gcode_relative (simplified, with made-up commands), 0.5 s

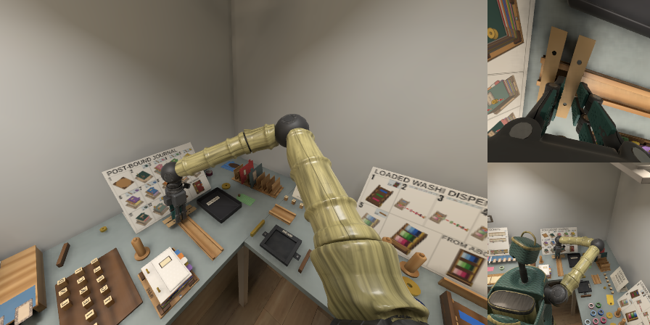R 740 -39 44, -2 9 -100, -94 -35 -1, 23. Base. Head -29 30. Camera 130 -45 634, 76 -42 -50, -49 -87 0

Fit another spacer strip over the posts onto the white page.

G91 G1 X-84.8 Y30.1 Z62.0 A1.3 B3.9 C34.2 S18.7
